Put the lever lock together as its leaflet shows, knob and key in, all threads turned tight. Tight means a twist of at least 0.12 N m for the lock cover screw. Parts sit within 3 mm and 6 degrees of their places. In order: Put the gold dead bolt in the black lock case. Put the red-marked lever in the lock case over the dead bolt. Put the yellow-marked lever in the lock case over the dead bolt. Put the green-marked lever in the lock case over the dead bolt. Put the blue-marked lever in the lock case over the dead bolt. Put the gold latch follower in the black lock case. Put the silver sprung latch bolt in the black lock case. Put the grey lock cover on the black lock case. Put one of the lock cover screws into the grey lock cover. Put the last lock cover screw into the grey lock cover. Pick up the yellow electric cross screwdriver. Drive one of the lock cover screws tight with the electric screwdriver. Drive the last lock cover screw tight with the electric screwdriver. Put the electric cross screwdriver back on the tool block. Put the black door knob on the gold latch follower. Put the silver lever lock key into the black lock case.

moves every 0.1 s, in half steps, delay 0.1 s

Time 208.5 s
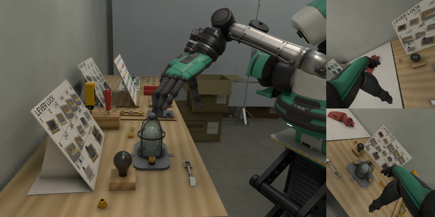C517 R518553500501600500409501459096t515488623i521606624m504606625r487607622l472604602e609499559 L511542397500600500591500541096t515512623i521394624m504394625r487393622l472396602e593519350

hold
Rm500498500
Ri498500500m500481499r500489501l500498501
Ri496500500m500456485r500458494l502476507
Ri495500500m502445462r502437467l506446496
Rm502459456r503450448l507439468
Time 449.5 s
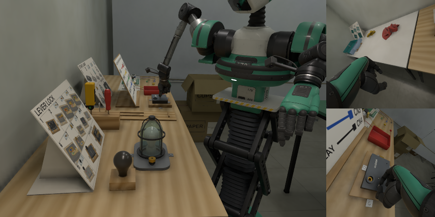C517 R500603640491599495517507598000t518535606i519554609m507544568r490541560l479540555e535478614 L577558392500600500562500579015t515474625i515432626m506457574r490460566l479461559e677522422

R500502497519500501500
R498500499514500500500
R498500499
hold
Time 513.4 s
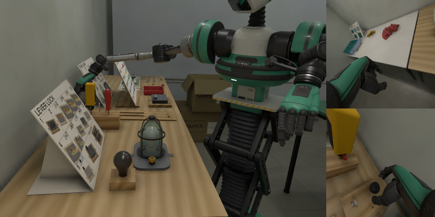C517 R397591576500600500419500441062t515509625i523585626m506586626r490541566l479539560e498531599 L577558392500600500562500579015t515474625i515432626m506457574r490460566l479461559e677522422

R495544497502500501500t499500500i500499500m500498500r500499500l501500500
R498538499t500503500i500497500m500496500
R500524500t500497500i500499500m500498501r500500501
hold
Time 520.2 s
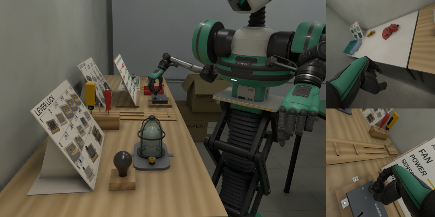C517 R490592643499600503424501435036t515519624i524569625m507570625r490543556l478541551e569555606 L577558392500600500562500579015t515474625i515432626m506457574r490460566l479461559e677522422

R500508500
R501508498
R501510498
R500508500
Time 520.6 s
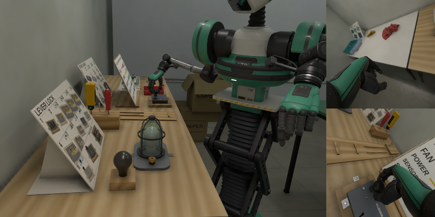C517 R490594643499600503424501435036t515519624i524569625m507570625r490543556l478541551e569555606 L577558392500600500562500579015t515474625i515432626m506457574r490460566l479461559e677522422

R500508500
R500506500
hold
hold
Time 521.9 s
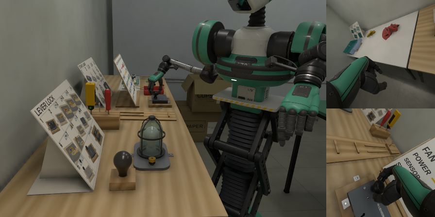C517 R490596643499600503424501435045t515514625i524574625m507575626r490543556l478541551e569556605 L577558392500600500562500579015t515474625i515432626m506457574r490460566l479461559e677522422

Rt500499500r500498507l501497504
Rl501498505
R500482500t500501500r500500503l500500503
R500458500r500500502l500500503
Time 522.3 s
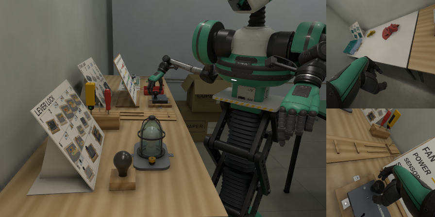C517 R490596643499600503424501435055t515511624i524580625m507581626r490541563l479539556e569556605 L577558392500600500562500579015t515474625i515432626m506457574r490460566l479461559e677522422

R499444502r500500502
R500440500
R500446500r500500501l500500501
R498458499
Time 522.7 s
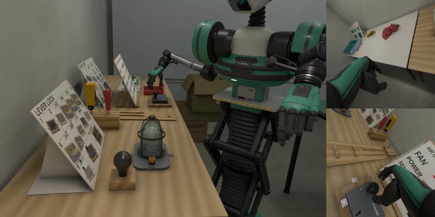C517 R490585643499600503424501435054t515512624i524581625m507581626r490541565l479539559e569553607 L577558392500600500562500579015t515474625i515432626m506457574r490460566l479461559e677522422

R499474502
hold
hold
hold
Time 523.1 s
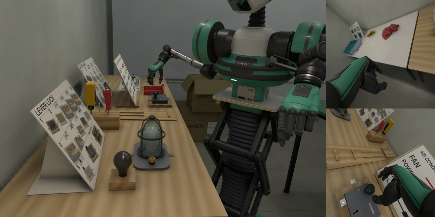C517 R490579643499600503424501435054t515512624i524581625m507581626r490541565l478539560e569551609 L577558392500600500562500579015t515474625i515432626m506457574r490460566l479461559e677522422

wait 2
Rt500499500i499503500m499498499
Rt500493501i497510502m498484492
Rt500484500i495515501m498467474
Rt500481499i494519498m500469461
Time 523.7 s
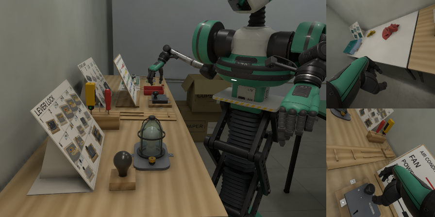C517 R490579643499600503424501435057t515508625i522588627m506570620r490541565l478539560e569551609 L577558392500600500562500579015t515474625i515432626m506457574r490460566l479461559e677522422

Rt500483498i494514497m499482463
Ri495510497m500494479
Rm501498489
Rm501499494
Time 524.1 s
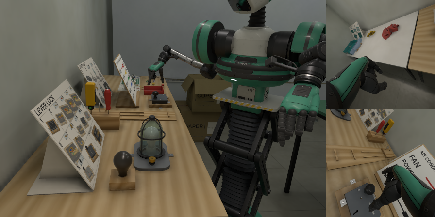C517 R490579643499600503424501435072t515488623i516605624m505544578r490541565l478539560e569551609 L577558392500600500562500579015t515474625i515432626m506457574r490460566l479461559e677522422

hold
hold
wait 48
R498500496t500503501i499498501
R486502475499504502500t500511502i499487502
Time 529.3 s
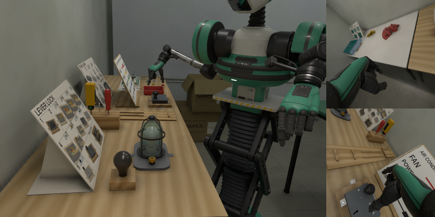C517 R490579643499600503424501435072t515488623i515606624m506544574r490541565l478539560e569551609 L577558392500600500562500579015t515474625i515432626m506457574r490460566l479461559e677522422

R474504450499508502500t500516501i500482502
R462506429500512500500
R454506416500516500500t500509500i500490500
R450506408498518499500t500510500i500489500
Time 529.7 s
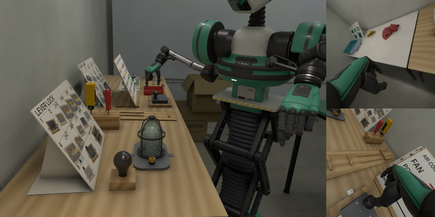C517 R484580631499600503420501440047t515504624i515588626m506544574r490541565l478539560e570555606 L577558392500600500562500579015t515474625i515432626m506457574r490460566l479461559e677522422

R451506406498518499500t500514500i500489500
R451506406499518502500i500489500
R450506408499516502500t500510500i500488500
R446506410499516502500t500509500i500492500
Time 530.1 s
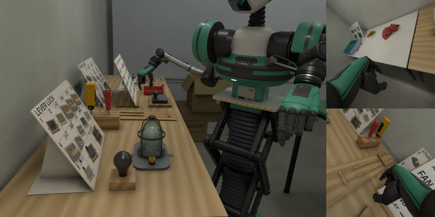C517 R474582611499600502413501451027t515517625i515574626m506544574r490541565l478539560e570560601 L577558392500600500562500579015t515474625i515432626m506457574r490460566l479461559e677522422

R440506413499518502500t500509500i500493500
R426508428499518502500t500501499i500495499
R415508444498518499500t501505499i501490498m500500498r500500499l501500499
R407508455498518499500t500503500i500499500m499500500r500500501l501500500
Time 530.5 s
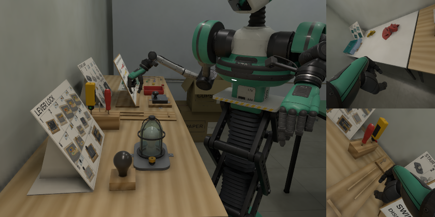C517 R460584594499600501407500463015t515525624i515565625m506544574r490541565l478539559e562565599 L577558391500600500562500579015t515474625i515432626m506457574r490460566l479461559e677522422

R401508463499518502500t500504499i500497499r500499500
R400508468500516503500t499499501i499504501m500500501r500500501
R400506468500516500500t499500500
R401506466500518500500t500500501
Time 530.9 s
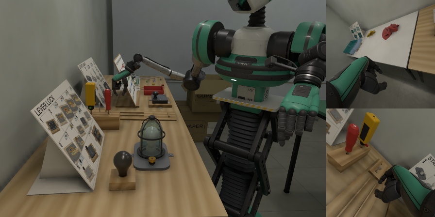C517 R437585585500600500403500477012t515527624i515564625m506544574r490540566l479539559e539565599 L577558392500600500562500579015t515474625i515432626m506457574r490460566l479461559e677522422

R404508469500518503500
R415512474500516503500
R429516479500514500500
R456524486
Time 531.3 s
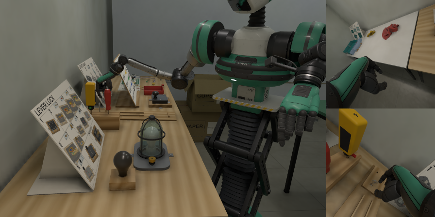C517 R421587579500600500401500487011t515528625i515565626m506544574r490541566l479539560e526564596 L577558391500600500562500579015t515474625i515432626m506457574r490460566l479461559e677522422

R480530493
R494522498
hold
hold
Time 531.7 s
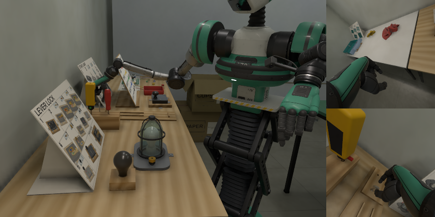C517 R416592577500600500401500490011t515528625i515565626m506544574r490541566l479539560e521563593 L577558392500600500562500579015t515474625i515432626m506457574r490460566l479461559e677522422

hold
R500516503
R499528504
R499530502
R500524500
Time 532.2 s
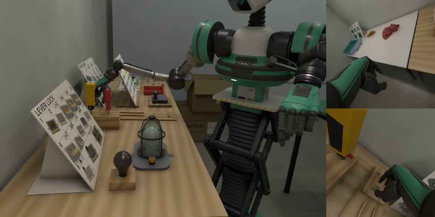C517 R416595578500600500401500489011t515528625i515565626m506544574r490541566l479539560e522564593 L577558391500600500562500579015t515474625i515432626m506457574r490460566l479461559e677522422

R500514500
hold
hold
Rt500504500i500496500
Rt500506500i501494500
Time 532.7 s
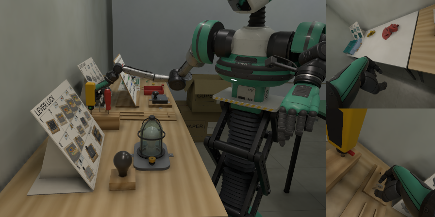C517 R416598578500600500401500489011t515528625i515565626m506544574r490541566l479539560e522565592 L577558392500600500562500579015t515474625i515432626m506457574r490460566l479461559e677522422

Rt500506500i501494500
Rt500506500i501494500
Rt500506500i500494500
Rt500506500i500494500
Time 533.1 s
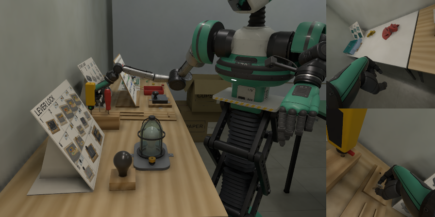C517 R416598578500600500401500490002t515535625i516559626m506544574r490541566l479539560e522565592 L577558392500600500562500579015t515474625i515432626m506457574r490460566l479461559e677522422

Rt500506499i501494499
Rt500502499i501497499
Rt500506497i501493497m500500499r500500499l500500499
Rt501511496i502489496m500500497r500500497l500500497
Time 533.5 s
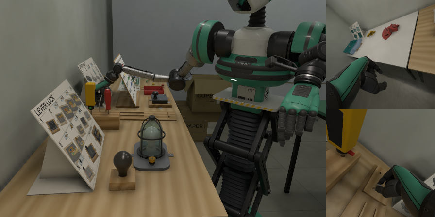C517 R416598578500600500401500490000t515538625i517554626m506544574r490541566l479539559e522565592 L577558392500600500562500579015t515474625i515432626m506457574r490460566l479461559e677522422

R500494500
R502468501m500500497r500500497l501500497
R504440501502502501500i501490496m500500497r500500497l501501497
R520424507502506501500m500500497
